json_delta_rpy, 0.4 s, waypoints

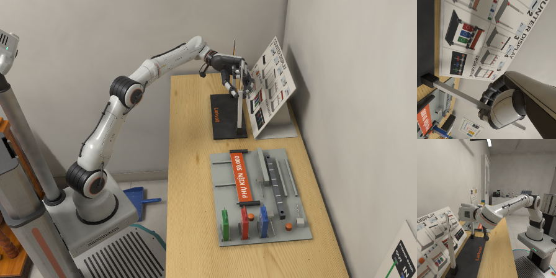R 721 -95 225, -44 -87 -25, 89 -45 -1, 10, tips 22 51 176, 34 83 178, 8 82 178, -15 61 80, -31 60 72. Base. Camera -112 -1056 1168, 42 60 -68, 80 -60 -3

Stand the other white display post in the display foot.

{"arm": {"position": {"x": -0.4, "y": 2.8, "z": -10.0}, "rotation": {"roll": -0.3, "pitch": -0.6, "yaw": -0.2}, "grip": 0.00, "thumb": {"thumb_x": 4.0, "thumb_y": 30.0, "thumb_z": -12.0}, "index": {"index_x": -3.2, "index_y": -16.0, "index_z": -6.0}, "middle": {"middle_x": -0.7, "middle_y": -13.0, "middle_z": -6.0}, "ring": {"ring_x": 0.4, "ring_y": -0.3, "ring_z": -0.3}, "little": {"little_x": 0.7, "little_y": 0.0, "little_z": -0.1}}, "base": {"forward": -0.2, "left": 0.1, "turn_left": 0.0}}
